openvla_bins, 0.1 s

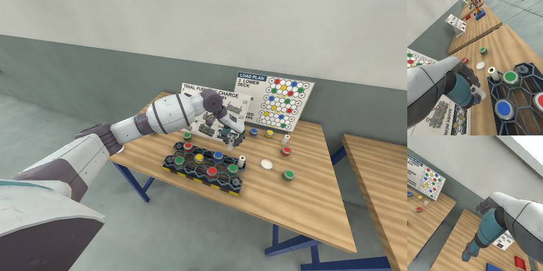R 769 -90 165, -1 70 72, 34 -67 66, 119, tips 21 -14 152, 30 130 154, 6 130 155. L 141 32 726, 0 69 73, -100 -7 7, 17, tips 22 -37 153, 34 -75 154, 9 -75 155. Base. Head 20 46. Camera 675, 0 -69 -72

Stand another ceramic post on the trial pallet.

128 128 128 128 128 128 255 128 128 128 128 128 128 128 128 128 126 137 111 127 129 129 4 128 128 128 128 128 128 128 129 128 128 128 128 128 128
